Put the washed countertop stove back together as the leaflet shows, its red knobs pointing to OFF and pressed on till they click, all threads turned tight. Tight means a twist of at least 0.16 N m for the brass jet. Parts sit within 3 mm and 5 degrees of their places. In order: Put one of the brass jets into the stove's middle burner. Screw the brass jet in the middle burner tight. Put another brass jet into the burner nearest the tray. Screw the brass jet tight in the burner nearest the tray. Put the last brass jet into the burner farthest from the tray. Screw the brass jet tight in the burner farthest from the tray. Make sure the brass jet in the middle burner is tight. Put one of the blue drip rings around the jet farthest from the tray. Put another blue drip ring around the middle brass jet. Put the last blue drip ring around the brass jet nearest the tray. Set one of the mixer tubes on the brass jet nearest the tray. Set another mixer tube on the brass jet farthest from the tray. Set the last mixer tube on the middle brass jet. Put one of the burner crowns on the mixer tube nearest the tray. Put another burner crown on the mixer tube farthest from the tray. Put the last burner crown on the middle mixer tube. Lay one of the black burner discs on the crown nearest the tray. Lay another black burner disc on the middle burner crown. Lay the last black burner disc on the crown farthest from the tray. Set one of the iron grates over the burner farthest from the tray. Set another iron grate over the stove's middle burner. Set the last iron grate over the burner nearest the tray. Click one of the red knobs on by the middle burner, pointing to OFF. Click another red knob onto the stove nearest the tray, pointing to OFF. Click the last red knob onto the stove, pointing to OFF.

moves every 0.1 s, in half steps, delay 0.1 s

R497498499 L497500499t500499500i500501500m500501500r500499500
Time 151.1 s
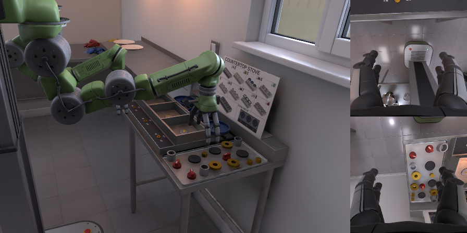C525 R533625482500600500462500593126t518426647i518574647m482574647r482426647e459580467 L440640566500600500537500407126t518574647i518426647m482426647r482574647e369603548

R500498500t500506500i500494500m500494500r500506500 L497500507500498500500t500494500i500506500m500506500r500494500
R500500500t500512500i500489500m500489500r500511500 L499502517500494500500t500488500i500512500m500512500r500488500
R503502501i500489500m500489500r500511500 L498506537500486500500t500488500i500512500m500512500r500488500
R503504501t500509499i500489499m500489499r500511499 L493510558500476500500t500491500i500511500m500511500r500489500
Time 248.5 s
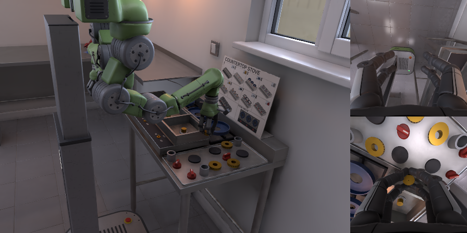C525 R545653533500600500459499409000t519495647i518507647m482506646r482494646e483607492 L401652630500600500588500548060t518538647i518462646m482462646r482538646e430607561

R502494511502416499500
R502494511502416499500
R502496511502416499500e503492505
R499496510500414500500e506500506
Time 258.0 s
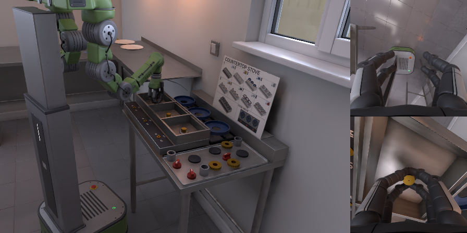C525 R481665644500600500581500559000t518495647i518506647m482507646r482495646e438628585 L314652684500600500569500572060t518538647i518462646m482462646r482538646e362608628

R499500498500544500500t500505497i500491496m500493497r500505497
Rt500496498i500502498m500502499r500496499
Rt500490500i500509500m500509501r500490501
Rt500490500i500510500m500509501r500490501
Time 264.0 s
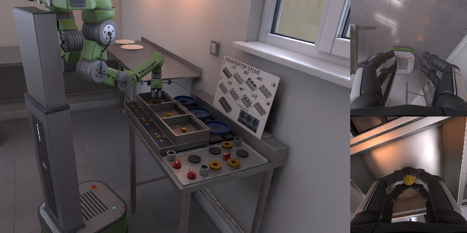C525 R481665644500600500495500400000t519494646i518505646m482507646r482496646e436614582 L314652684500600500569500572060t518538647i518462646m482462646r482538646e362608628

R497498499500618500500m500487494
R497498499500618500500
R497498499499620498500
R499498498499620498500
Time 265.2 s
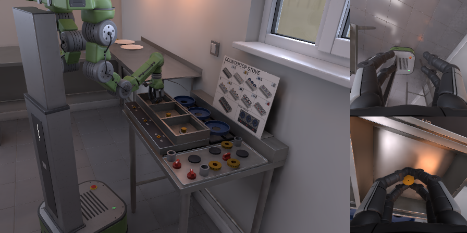C525 R481665644500600500449500586000t519496645i518503645m482507646r482496646e438625584 L314652684500600500569500572060t518538647i518462646m482462646r482538646e362608628

R498500497500620500500
R498498497500620500500
R498498497500620500500
R498498497500618500500
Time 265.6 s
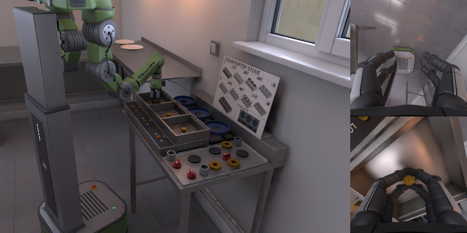C525 R481665644500600500532500595000t519496645i518503645m482506646r482499645e438627585 L314652684500600500569500572060t518538647i518462646m482462646r482538646e362608628

R499498498500616500500
R499498498502600499500
R499498498502578499500
R498498497500544500500t499502499i500496498m500494497r500504497
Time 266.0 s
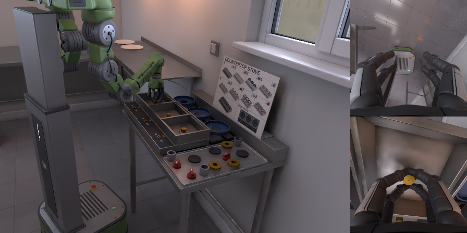C525 R481665644501600500586499551000t519496645i518503645m482505646r482498645e438630585 L314652684500600500569500572060t518538647i518462646m482462646r482538646e362608628

Rt499494501i500506500m500503500r500494500
R499498498500502500500t499488502i500512502m500510501r500487501
Rt500487502i500514502m500511501r500485502
Rt500490501i500513502m500511501r500485502
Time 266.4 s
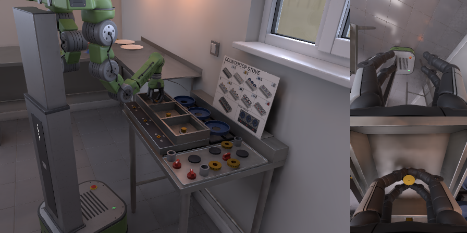C525 R481665644500600500590500544009t518486646i518511646m482512646r482489646e439630585 L314652684500600500569500572060t518538647i518462646m482462646r482538646e362608628

Rt500497500i500507501m500506501r500492501
Ri500501500m500501500r500498500
R499500498500496500500t500502500r500501500
R499500498500472500500t500501500r500502500
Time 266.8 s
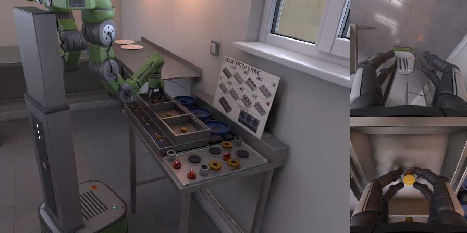C525 R481665644500600500588500547017t518484646i518517647m482517646r482483647e439630585 L314652684500600500569500572060t518538647i518462646m482462646r482538646e362608627

R499500498500442500500m500499500
R499498498500412500500
R498498497500392500500
R499498498501382502500
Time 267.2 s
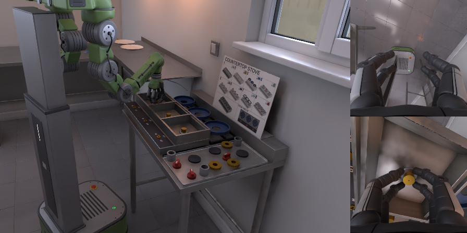C525 R481665644500600500550500586016t518484646i518517647m482516646r482484647e438628585 L314652684500600500569500572060t518538647i518462646m482462646r482538646e362608628

R501498497501382502500
R499500498500382500500
R499500498500380500500
R499498498500380500500
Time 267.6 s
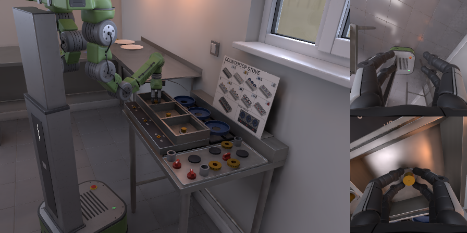C525 R481665644499600500468500595016t518484646i518516647m482516646r482484647e438626584 L314652684500600500569500572060t518538647i518462646m482462646r482538646e362608628

R499498498502380499500
R499500498502380499500
R499498498500380500500
R499498498500380500500
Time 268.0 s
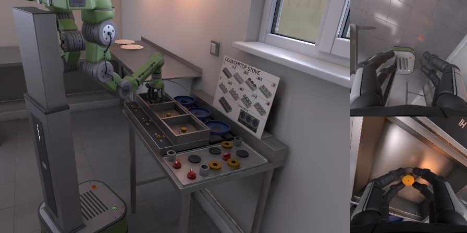C525 R481665644499600500407499538016t518484646i518516647m482516646r482484647e438623584 L314652684500600500569500572060t518538647i518462646m482462646r482538646e362608628

R499498498500380500500
R499500498500380500500
R499500498500380500500
R499498498502380499500
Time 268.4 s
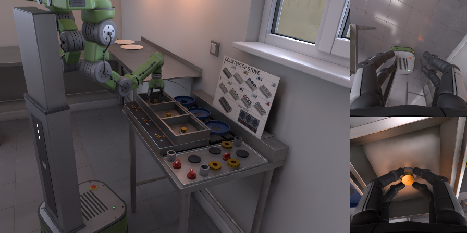C525 R481665644499600499411499454016t518484646i518516647m482516646r482484647e437620583 L314652684500600500569500572060t518538647i518462646m482462646r482538646e362608628

R498498497502382499500
R499498498500382500500
R499500498500380500500
R501498497500380500500
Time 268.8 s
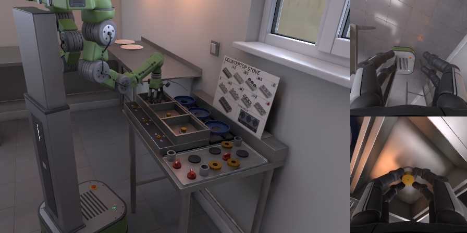C525 R481665644500600499476499403016t518484646i518516647m482516646r482484647e437616583 L314652684500600500569500572060t518538647i518462646m482462646r482538646e362608628

R498500497500380500500
R499498498502380499500
R499500498502380499500
R501498497500382500500
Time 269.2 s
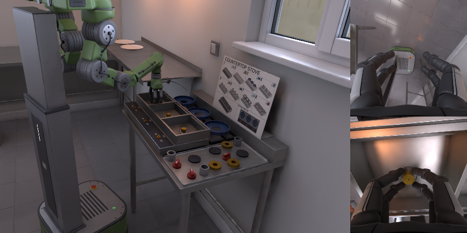C525 R481665644501600500558500418016t518484646i518516647m482516646r482484647e436613582 L314652684500600500569500572060t518538647i518462646m482462646r482538646e362608628

R499498498500384500500
R499498498500400500500
R499500498500422500500t500502500i500497500m500498500r500503500
R499500498500454500500t500505500i500495500m500495500r500505500
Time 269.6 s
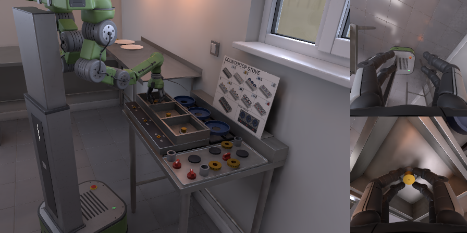C525 R481665644501600500597499476016t518484646i518516647m482516646r482484647e436610581 L314652684500600500569500572060t518538647i518462646m482462646r482538646e362608628

Rr500505500
Rt500505500i500495500m500495500r500506500
Rt500505500i500495500m500495500r500506500
Rt500505500i500495500m500495500r500506500
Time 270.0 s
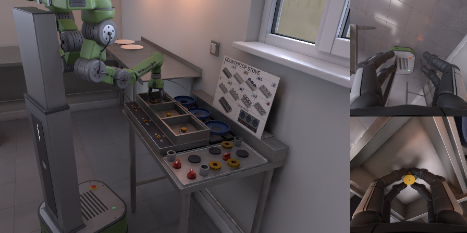C525 R481665644501600500599499484003t518491647i518510647m482509647r482491647e436610581 L314652684500600500569500572060t518538647i518462646m482462646r482538646e362608628

Rt500505500i500499500m500495500r500506500
Rt500501500i500498499m500499500r500502499
Rt500503498i500493497m500495497r500506497
Rt500505497i500489495m500491495r500509495
hold
Rt500505498i500490496r500509496
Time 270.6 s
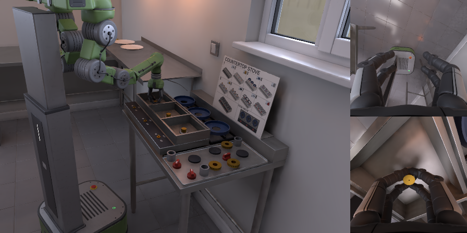C525 R481665644501600500599499484000t519494646i518507646m482507646r482494646e436610581 L314652684500600500569500572060t518538647i518462646m482462646r482538646e362608628

Rm500491497
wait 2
R499498498500528500500
R499498498500560500500
R499498498500590500500t500505498i500491496m500491496r500510496
R499498498500608500500
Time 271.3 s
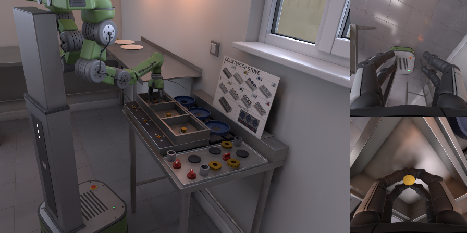C525 R481665644501600500590499457000t519494646i518507646m482507646r482494646e436611582 L314652684500600500569500572060t518538647i518462646m482462646r482538646e362608628

R499498498502618499500t500506497i500489495m500489495r500511495
R499498498502620499500t500508497i500488495m500488494r500513494
R499498498500620500500m500487494
R499498498500620500500
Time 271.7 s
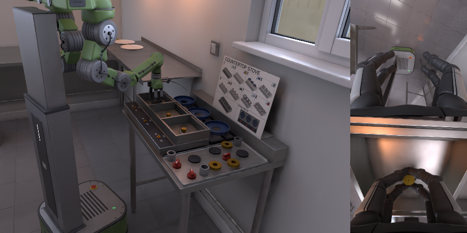C525 R481665644500600499518499402000t519494646i518506646m482506646r482495646e436615582 L314652684500600500569500572060t518538647i518462646m482462646r482538646e362608628

R499498498500620500500t500508496i500487494
R499498498500620500500m500487494r500514494
R499498498500620500500
R499498498500620500500
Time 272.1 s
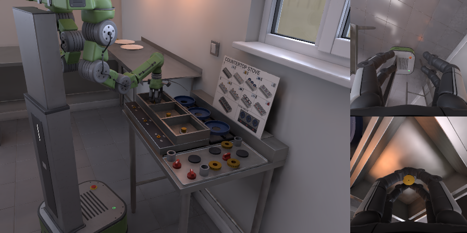C525 R481665644500600499446499416000t519495646i518506646m482506646r482495647e437619583 L314652684500600500569500572060t518538647i518462646m482462646r482538646e362608628

R499498498500620500500
R499498498500620500500
R498498497500620500500r500513493
R499500496500620500500
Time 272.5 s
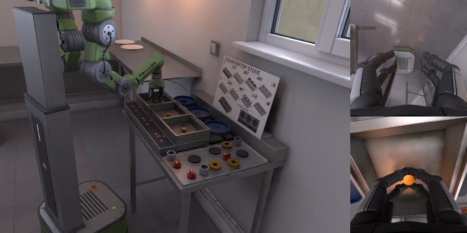C525 R481665644500600500401500486000t519494646i518506646m482507646r482495647e437622584 L314652684500600500569500572060t518538647i518462646m482462646r482538646e362608628

R501500497500620500500
R499498496500620500500
R498498497500620500500
R498500497500620500500
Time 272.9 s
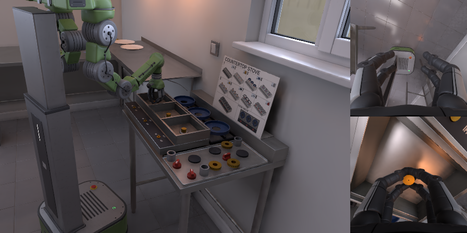C525 R481665644500600500425500566000t519495646i518506646m482507646r482496646e438625584 L314652684500600500569500572060t518538647i518462646m482462646r482538646e362608628

R498500497500620500500
R498498497500620500500
R498498497501620502500e502506503
R498500497501620502500
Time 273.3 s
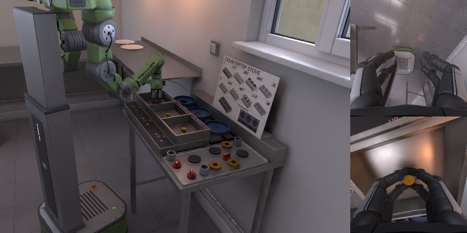C525 R481665644500600500501500600000t519495646i518506646m482507646r482496646e438628584 L314652684500600500569500572060t518538647i518462646m482462646r482538646e362608628

R498500497500620500500e501500502
R499500498500618500500
R499498498500600500500
R499498498500578500500i500488494
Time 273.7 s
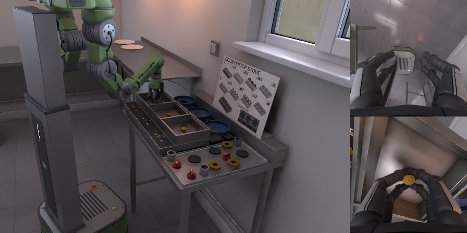C525 R481665644500600500580500560000t519495646i518506646m482507646r482496646e438629585 L314652684500600500569500572060t518538647i518462646m482462646r482538646e362607627

R499498498500546500500t499502498i500495497m500494496r500505496
Rt499490500i500508500m500507499r500491500
Rt500482500i500518500m500516500r500481500
Rt500483501i500520501m500517501r500481501
